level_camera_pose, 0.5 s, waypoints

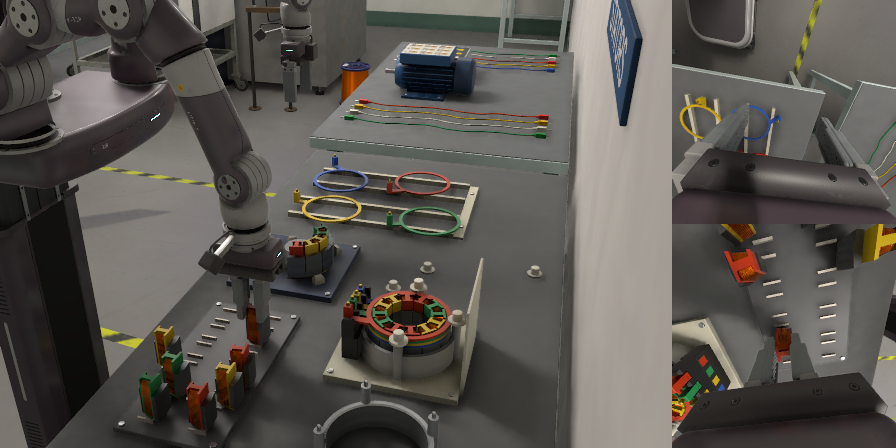R -133 623 920, 0 100 0, -95 0 30, 21. L -93 498 1669, 0 100 0, 30 0 95, 94. Base. Camera 687, 0 46 89, 100 1 0
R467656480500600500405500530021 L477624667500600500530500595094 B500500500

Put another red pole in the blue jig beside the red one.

R468646494500600500430500571013
